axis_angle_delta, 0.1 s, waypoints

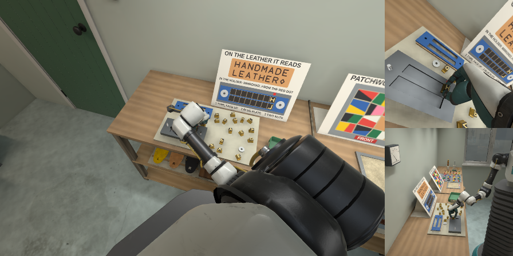R 419 -365 53, -5 9 -99, 52 -84 -10, 5, tips 15 32 124, 16 60 126, 6 45 63, -10 43 56, -22 42 51. Base. Head -38 55. Camera 47 -49 739, 45 -36 -82, -62 -78 0

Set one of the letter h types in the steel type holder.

position: 0.0 -0.1 -0.2; rotation: -0.82 -0.58 0.00 2.5; gripper: 0.0; thumb: 0.1 0.9 -0.3; index: 0.1 -1.0 -0.4; middle: 0.0 0.0 0.1; ring: 0.0 0.0 0.0; little: 0.1 -0.1 0.1
base: 0.0 0.0 0.1
head: 0.2 0.0
